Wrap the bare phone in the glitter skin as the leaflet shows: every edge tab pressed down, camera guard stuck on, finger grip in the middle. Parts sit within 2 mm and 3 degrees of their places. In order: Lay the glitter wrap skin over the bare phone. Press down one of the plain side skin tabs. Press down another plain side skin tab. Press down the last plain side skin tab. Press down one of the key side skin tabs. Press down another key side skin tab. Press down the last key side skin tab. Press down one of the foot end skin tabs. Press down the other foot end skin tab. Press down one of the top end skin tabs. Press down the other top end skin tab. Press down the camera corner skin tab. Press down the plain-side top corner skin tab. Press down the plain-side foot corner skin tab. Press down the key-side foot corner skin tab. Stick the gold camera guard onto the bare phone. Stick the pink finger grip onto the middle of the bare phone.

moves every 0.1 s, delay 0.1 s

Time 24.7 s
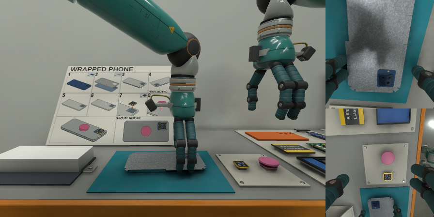C508 R559511334500600500501500400092t500445645i512553646m488553646e609466281 L510539337499600502495497600096t500557645i512444646m488445646e454454295 E500508

L500503503i500501500
L500504502
L500503501m500501501
L500501500
L500494498i500502501
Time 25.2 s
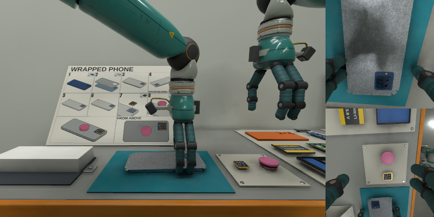C508 R559511334500600500501500400092t500445645i512553646m488553646e609466281 L510541338500600502495498600097t500557645i512443646m488443646e455456296 E500508

L500487496
L500489497
hold
L500500500
Li500499500
L500500499
